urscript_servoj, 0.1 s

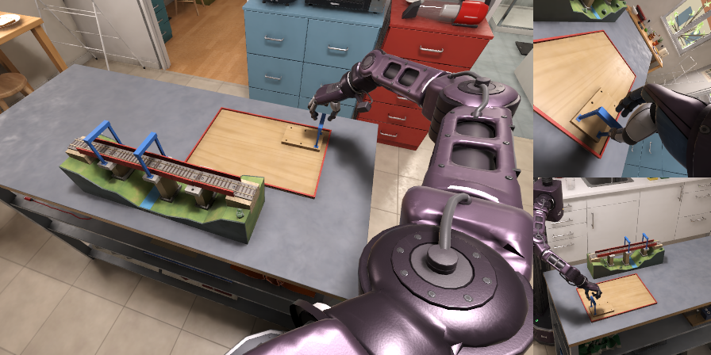R joints 69 75 -85 55 128 -49 -76, 485 -533 113, 11 -15 -98, 81 58 0, 27, tips 12 19 104, 20 59 105, 5 59 105, -8 34 55, -18 33 50. Torso joints 736. Base. Head -37 53. Camera 110 -49 599, 48 -36 -80, -60 -80 0
servoj([1.1958, 1.3148, -1.4766, 0.9647, 2.2331, -0.8614, -1.3347])
rq_move(169)
set_thumb([0.012, 0.019, 0.104])
set_index([0.020, 0.059, 0.105])
set_middle([0.005, 0.059, 0.105])
set_ring([-0.008, 0.034, 0.055])
set_little([-0.018, 0.033, 0.050])
set_torso([0.736])
set_base([0.000, 0.000, 0.0000])
set_head([-0.6446, 0.9187])

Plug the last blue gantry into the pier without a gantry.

servoj([1.2122, 1.2982, -1.5546, 0.9388, 2.3056, -0.8292, -1.3854])
set_thumb([0.013, 0.019, 0.104])
set_index([0.020, 0.060, 0.105])
set_middle([0.005, 0.059, 0.106])
set_base([0.000, 0.000, 0.0002])
